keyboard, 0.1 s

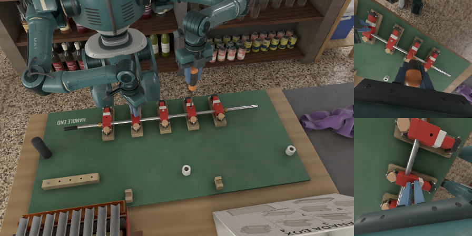R -160 765 628, 0 100 1, -64 0 76, 8. L 56 616 662, 0 100 0, 91 0 42, 29. Base. Camera 1655, 0 79 62, 100 0 0

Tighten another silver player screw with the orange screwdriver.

R> e2 x8 L> e2 x29
